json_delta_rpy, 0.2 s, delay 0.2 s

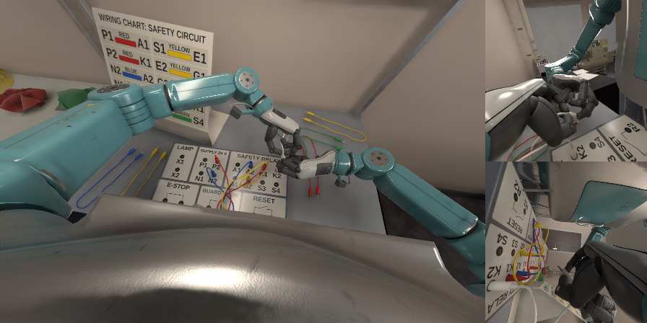R 334 -71 997, 48 75 -46, -66 65 38, 2, tips 19 34 106, 19 57 107, 6 45 63. L 341 -79 1010, -56 -20 -81, 4 96 -27, 0, tips 17 -35 106, 19 -54 109, 7 -44 74. Base. Camera 104 9 1425, 44 6 -90, 14 -99 0

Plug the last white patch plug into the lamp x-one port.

{"right": {"grip": 0.00}, "left": {"middle": {"middle_x": 0.1, "middle_y": -0.1, "middle_z": -1.5}}}
